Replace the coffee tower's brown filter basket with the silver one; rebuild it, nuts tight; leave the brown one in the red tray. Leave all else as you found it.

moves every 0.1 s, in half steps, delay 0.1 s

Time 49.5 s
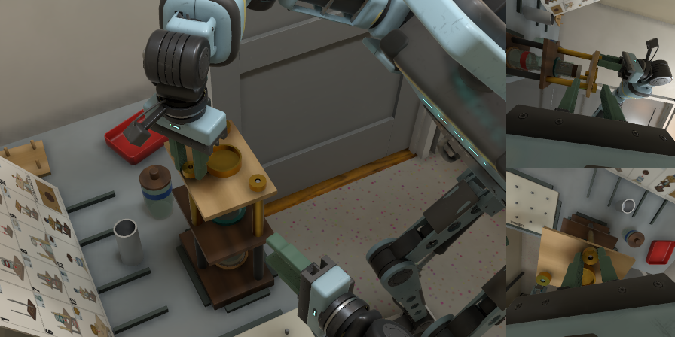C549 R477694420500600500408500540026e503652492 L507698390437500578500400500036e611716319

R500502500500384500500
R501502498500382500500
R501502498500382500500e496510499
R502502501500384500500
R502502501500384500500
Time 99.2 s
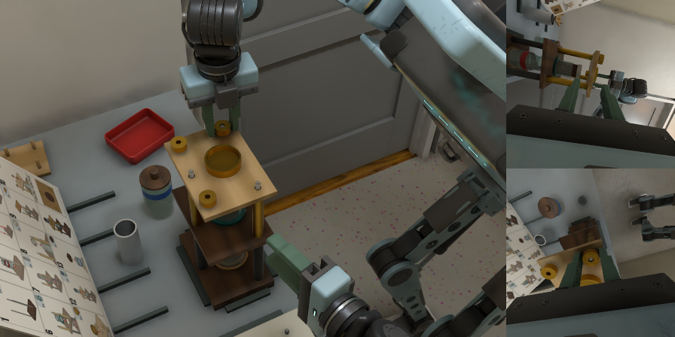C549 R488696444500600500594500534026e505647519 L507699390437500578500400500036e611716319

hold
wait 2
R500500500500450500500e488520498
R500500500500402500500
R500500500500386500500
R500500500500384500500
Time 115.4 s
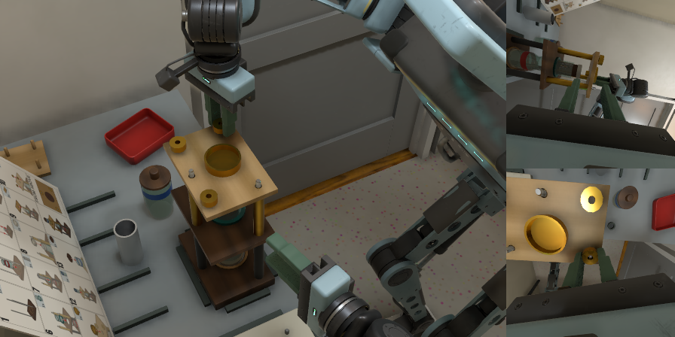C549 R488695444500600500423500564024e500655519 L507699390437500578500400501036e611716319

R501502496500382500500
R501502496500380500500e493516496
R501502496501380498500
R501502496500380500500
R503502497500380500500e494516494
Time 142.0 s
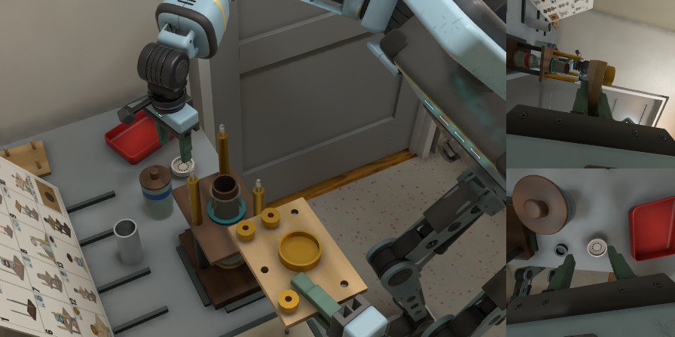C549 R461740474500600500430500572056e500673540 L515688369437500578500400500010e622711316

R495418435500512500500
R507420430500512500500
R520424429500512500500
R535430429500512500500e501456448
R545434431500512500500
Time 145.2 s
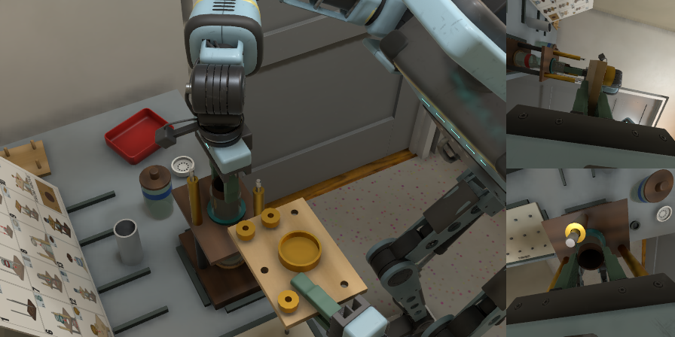C549 R489711426500600500455500589041e501654503 L514688369437500578500400500010e622711316

R503440499
R503438499
R502436501e515472494
R501440503e516472497
R496446507e513478498
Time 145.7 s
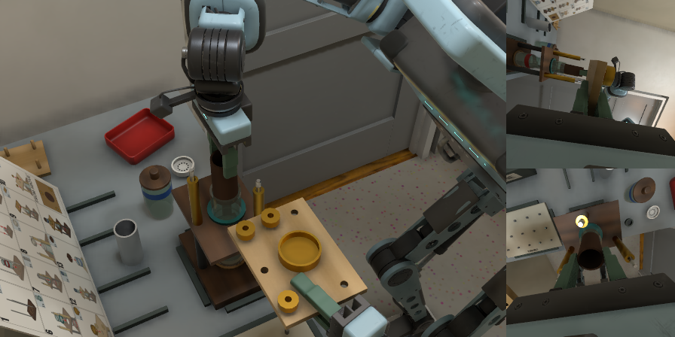C549 R489694426500600500455500590041e504647502 L515688369437500578500400500010e622711316

R485458514
R465478535
R445500555
R435516567
R433526568e490520549
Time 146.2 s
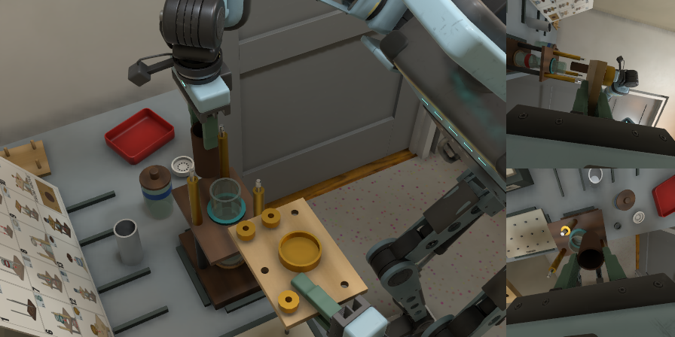C549 R480689435500600500455500589041e504647507 L515688369437500578500400500010e622711316

R433534568500500500500e491520545
R433536566e490528543
R434540569e490530541
R438542570e493528540
R442546571e495530540
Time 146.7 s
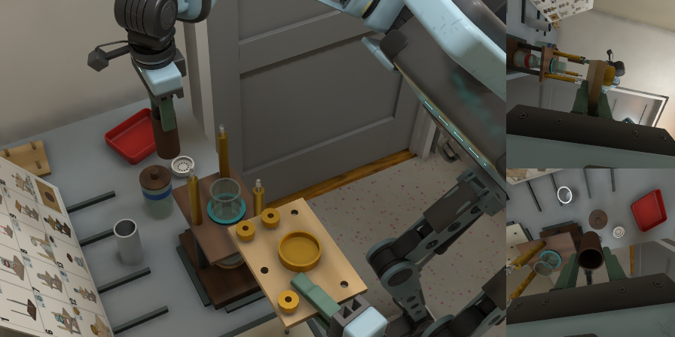C549 R459700456500600500455500589041e500656521 L515688369437500578500400500010e622711316

R446548572e497530541
R452550572e497528539
R456552574
R462554576
R465558577
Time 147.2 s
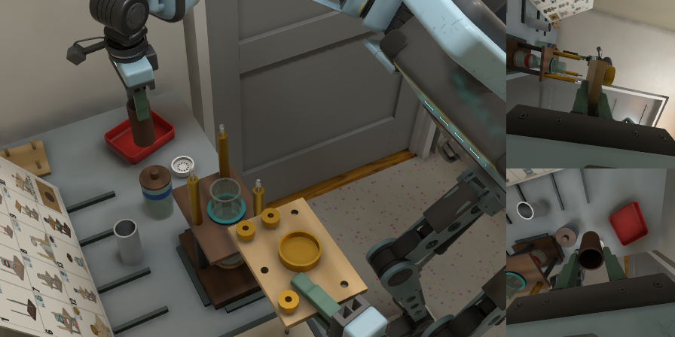C549 R446715477500600500455500589041e500665533 L515688369437500578500400500010e622711316

R469560578
R472560577e508526539
R479558575
R483554568
R488546555
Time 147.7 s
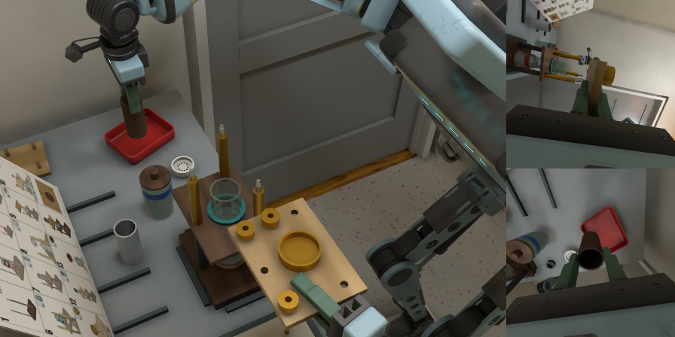C549 R440730496500600500455500589041e501671542 L515688369437500578500400500010e622711316

R493532540
R497516520
R500504506
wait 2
R500502500
R500506500
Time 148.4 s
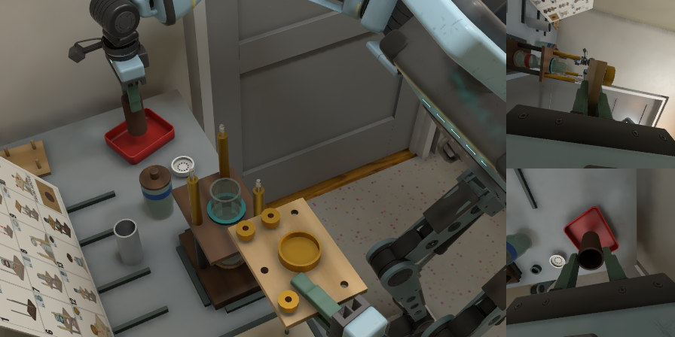C549 R438736503500600500455500589041e503675546 L515688369437500578500400500010e622711316

R500510500
R500510500
R500510500
R500510500
R500510500
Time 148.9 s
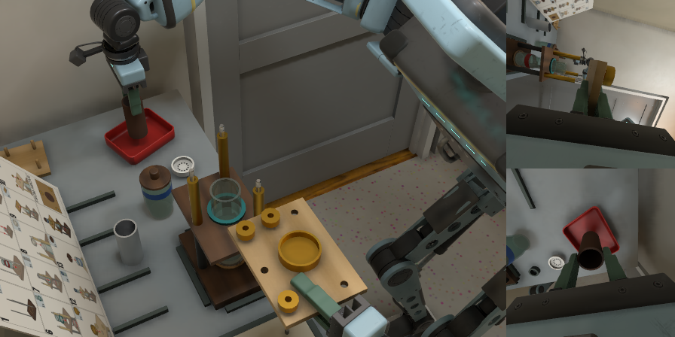C549 R438739503500600500455500589041e502677546 L515688369437500578500400500010e622711316

R500510500
R500510500
R500510500
R500512500
R500512500
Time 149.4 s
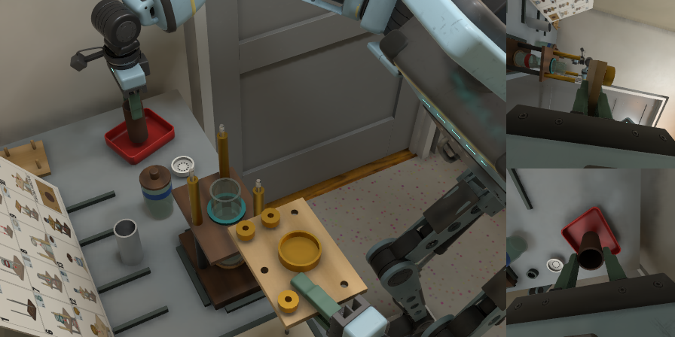C549 R438742503500600500455500589041e502678546 L515688369437500578500400500010e622711316

R500510500
R502508501
R502510501
R500512500e501498498
R500512500
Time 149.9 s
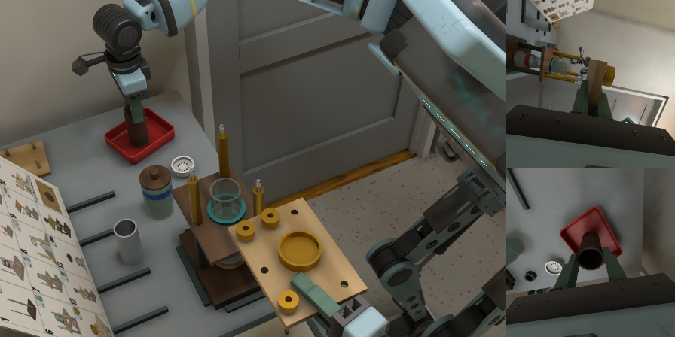C549 R438745503500600500455500589041e502678546 L515688369437500578500400500010e622711316

R500500500
hold
hold
hold
hold
hold
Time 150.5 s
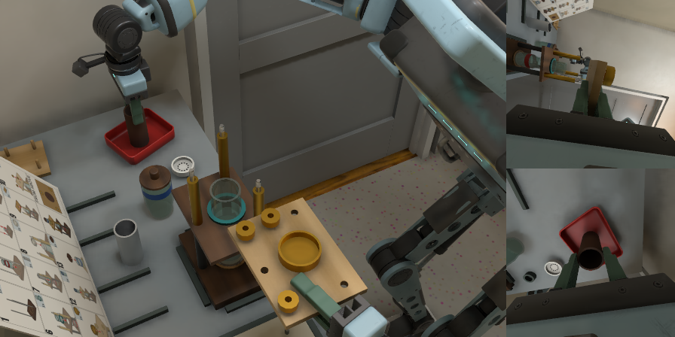C549 R438745503500600500455500589041e502678546 L515688369437500578500400500010e622711316

R500500500500500500515
hold
hold
hold
R500494500
R500476500
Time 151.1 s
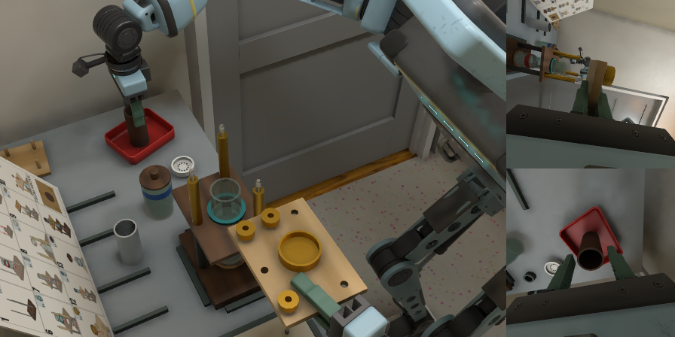C549 R438745503500600500455500589056e502678546 L515688369437500578500400500010e622711316

R501458496500500500506
R503454478
R503458453
R504466425
R506476409
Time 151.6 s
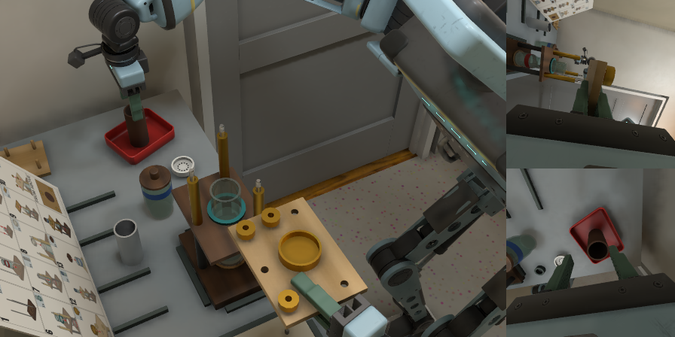C549 R438734496500600500455500589062e500674540 L515688369437500578500400500010e622711316

R506486403
R506492403
R506496401e485492427
R508498401e488490424
R506498403e490494418
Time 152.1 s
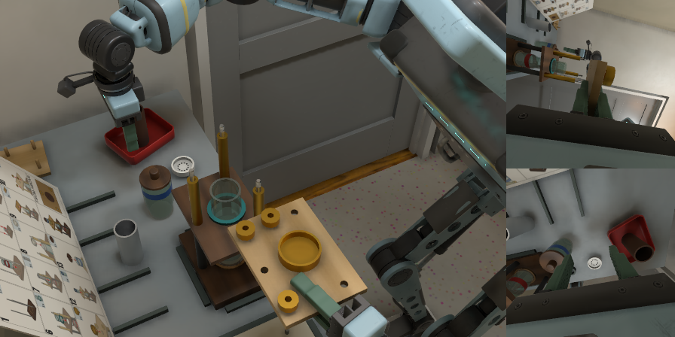C549 R440732468500600501455500589062e495672521 L514688369437500578500400500010e622711316

R506500403
R506502401
R506498401
R507500405
R506500413
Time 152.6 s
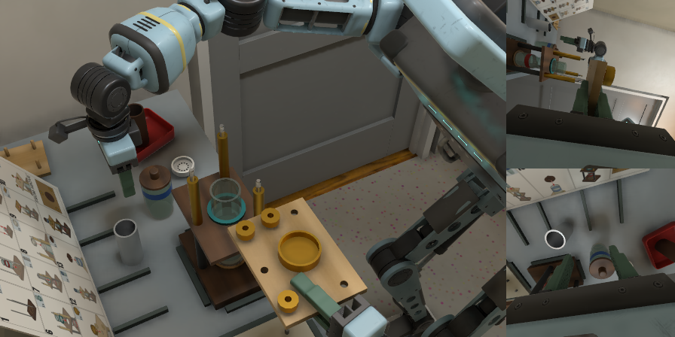C549 R442731444500600500455500589062e494674501 L514688369437500578500400500010e622711316

R504502432
R503500453
R501500477
hold
hold
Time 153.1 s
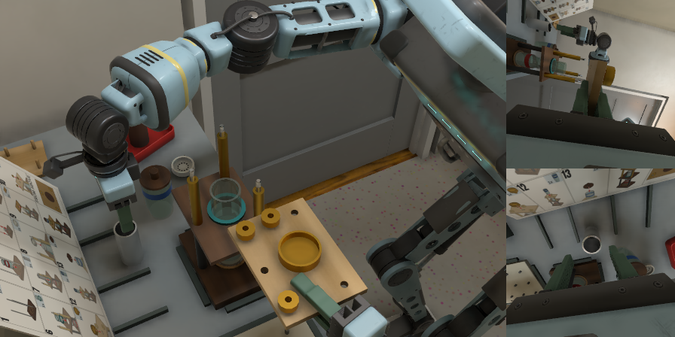C549 R443732427500600500455500589062e498677482 L515688369437500578500400500010e622711316

hold
R499516502
R501534504
R501548504e496514511
R501550504
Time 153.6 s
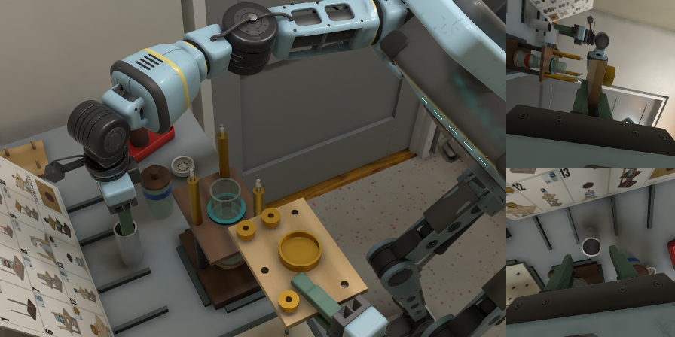C549 R443737428500600500455500589062e497679483 L515688369437500578500400500010e622711316

R501542503
R500530500
R500516500
R500506500
hold
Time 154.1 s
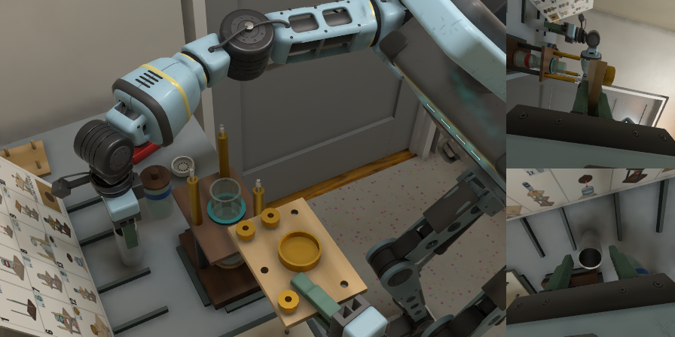C549 R443745428500600500455500589062e497682484 L515688369437500578500400500010e622711316

R500500500500500500471
hold
hold
hold
hold
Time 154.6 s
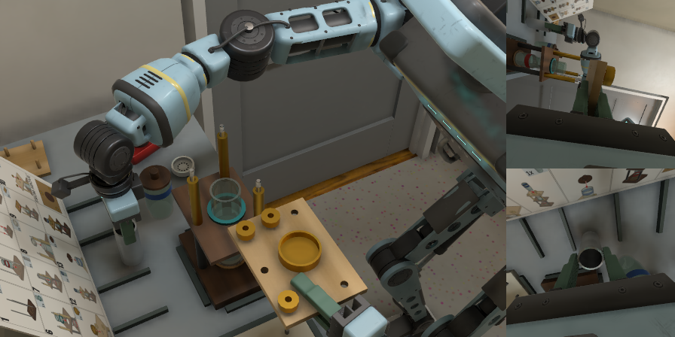C549 R443745428500600500455500589041e497683484 L515688369437500578500400500010e622711316

hold
R502474501500500500490
R506448502
R512424508
R520412515
R526408522e502440545
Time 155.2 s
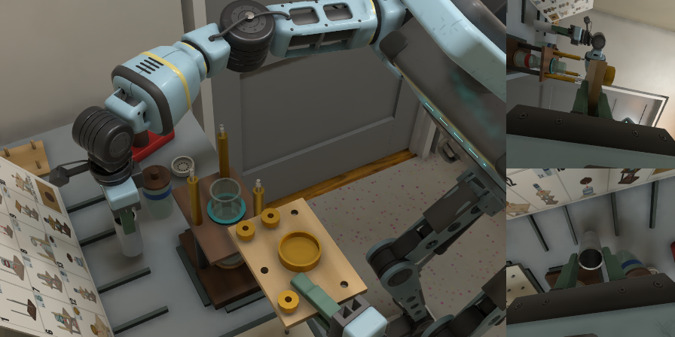C549 R444735429500600500455500589040e497677486 L515688369437500578500400500010e622711316

R532410524e505438546
R538410526
R540412526
R546414520
R555418512
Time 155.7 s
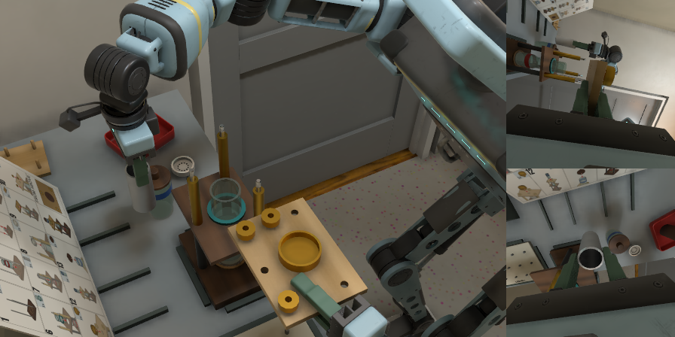C549 R453710435500600500455500589040e498662499 L515688369437500578500400500010e622711316

R565426501e517456525
R573436491e518456515
R580450476e516464501
R583462467e515472492
R581476462e513478486
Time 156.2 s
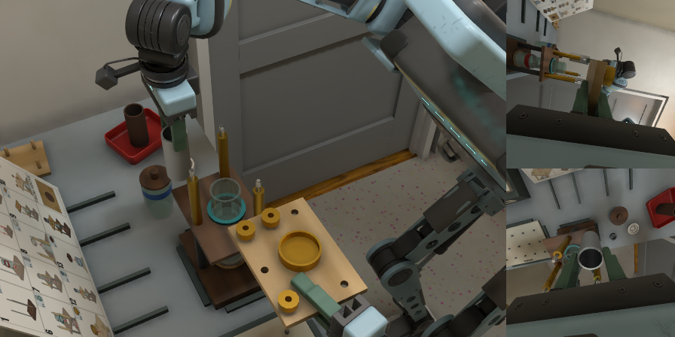C549 R474690433500600500455500590040e503649504 L515688369437500578500400500010e622711316

R572486463e512482483
R554498472
R533508484
R515508492
hold
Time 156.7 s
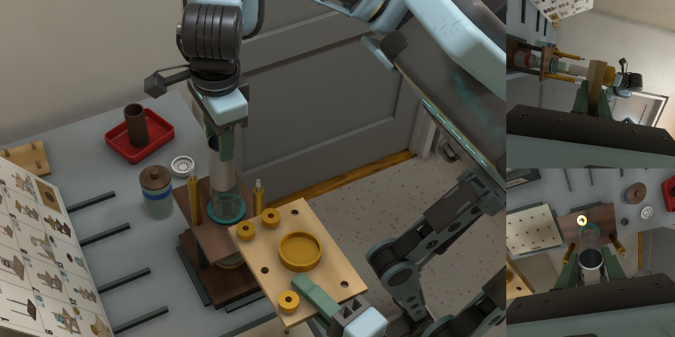C549 R489689426500600500455500590040e504647501 L515688369437500578500400500010e622711316

hold
hold
R500502500
R499506502
R499510502
R500512500
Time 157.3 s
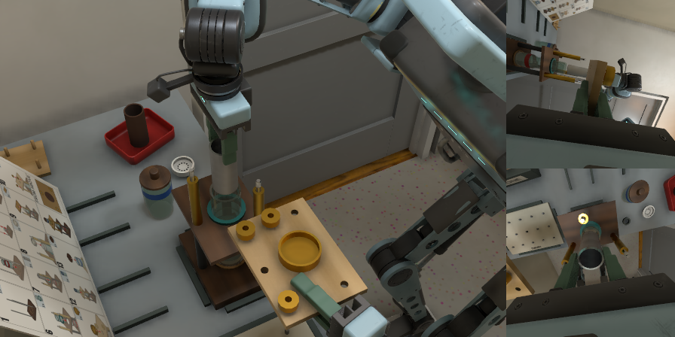C549 R489690426500600500455500589040e504647501 L515688369437500578500400500010e622711316

R500510500
R500510500
R500510500
R499510502
R499510502
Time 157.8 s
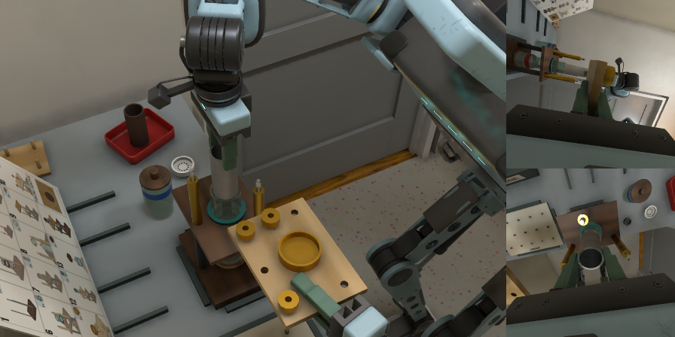C549 R489693426500600500455500589040e503649502 L515688369437500578500400500010e622711316

R500510500
R500508500
hold
hold
hold
R500518500
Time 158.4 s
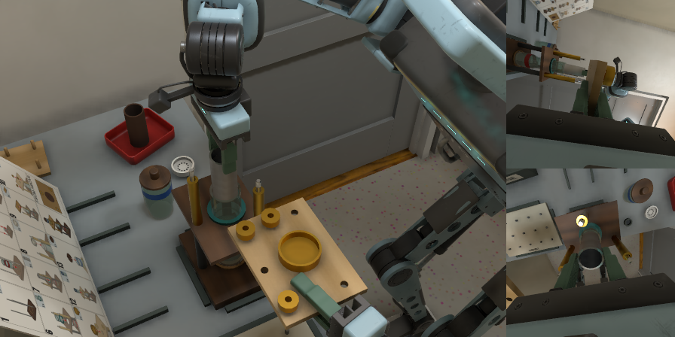C549 R489695426500600500455500590040e503649502 L515688369437500578500400500010e622711316

R500538500
R500550500e492514504
R500552500
R500546500
R500542500
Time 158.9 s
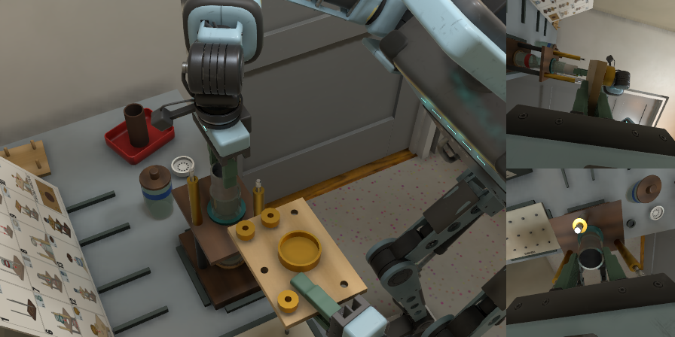C549 R489705426500600500455500589040e501653503 L515688369437500578500400500010e622711316

R500530500
R500520500
R500510500
hold
hold
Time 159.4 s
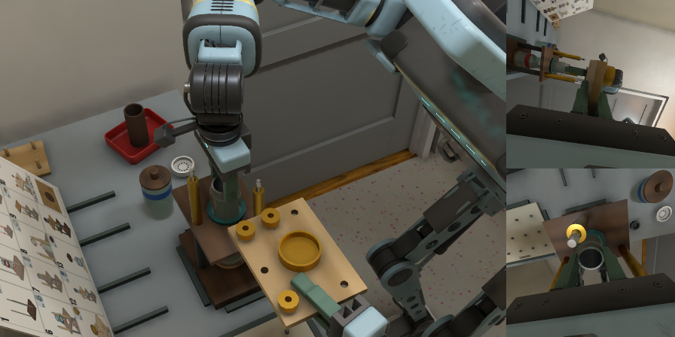C549 R489712426500600500455500589040e499656503 L515688369437500578500400500010e622711316

R500502500500500500514
hold
hold
hold
R502486501
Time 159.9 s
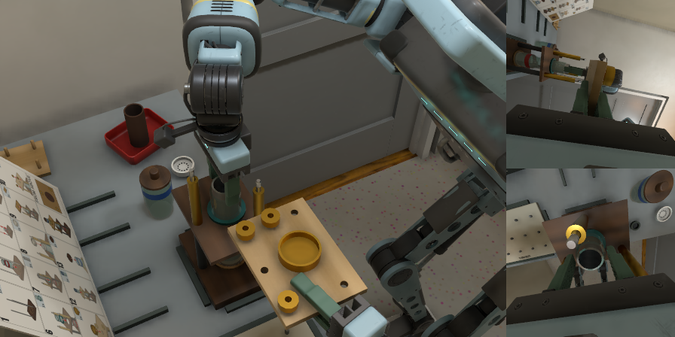C549 R489713426500600500455500589054e499657503 L515688369437500578500400500010e622711316

R502462501
R496448507500498500508
R486446516500494500500e511474510
R470462532500492500500
R453490552500490500500
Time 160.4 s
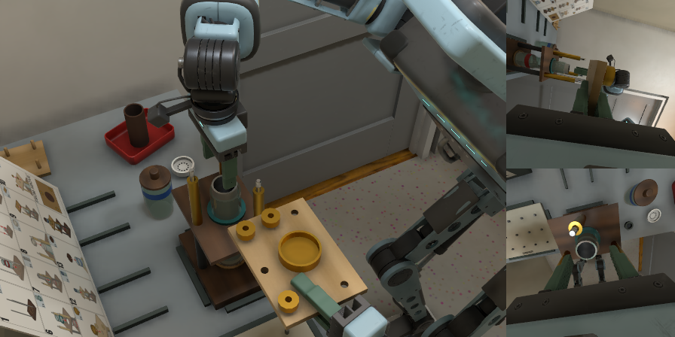C549 R485701430500600500452500588062e501652506 L515688369437500578500400500010e622711316

R442520565500488500500
R439540568500486500500
R441554569500486500500e491530552
R443560567500488500500
R452564566500488500500
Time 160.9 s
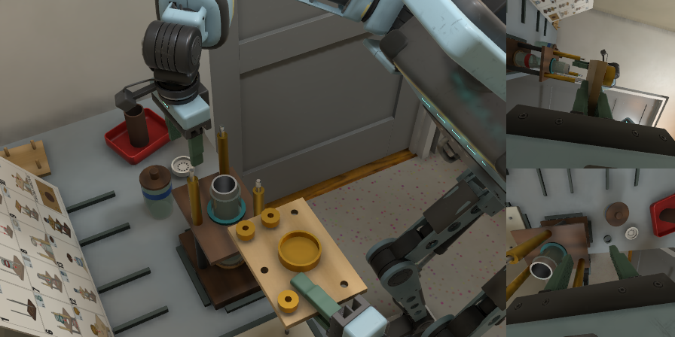C549 R469712448500600500442501581062e498660520 L515688369437500578500400500010e622711316

R462570567502488501500
R471574568501488503500
R479576567499488502500
R488580568500488500500e507534553
R495582566500486500500e512530553
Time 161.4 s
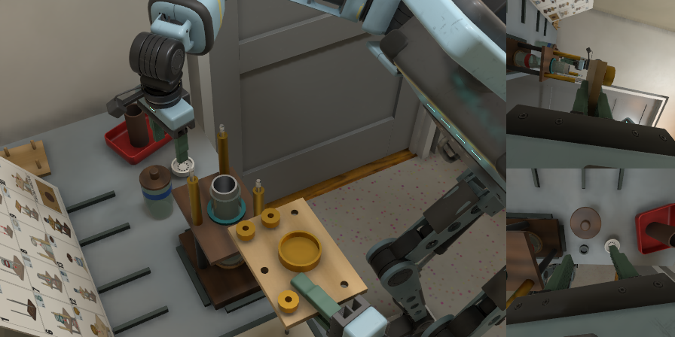C549 R462731465500600500433500574062e498670532 L515688369437500578500400500010e622711316

R502580562500486500500
R507580559500488500500
R510568550500490500500
R511552537500492500500
R507532523
